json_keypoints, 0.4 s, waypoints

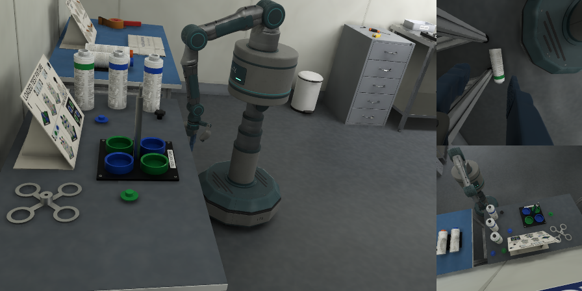R 368 -28 450, 1 2 -100, -66 75 0, 70. Base. Camera 1335 1725 1584, -48 -74 -48, -87 48 15
{"arm": {"points": [366.2, -30.2, 570.5, 397.3, -62.2, 450.3, 338.0, 5.5, 450.6]}, "base": [0.0, 0.0, 0.000]}

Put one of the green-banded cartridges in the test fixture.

{"arm": {"points": [436.4, -65.8, 501.8, 486.5, -78.7, 384.6, 407.7, -35.4, 380.7]}, "base": [-0.1, -0.2, 0.000]}
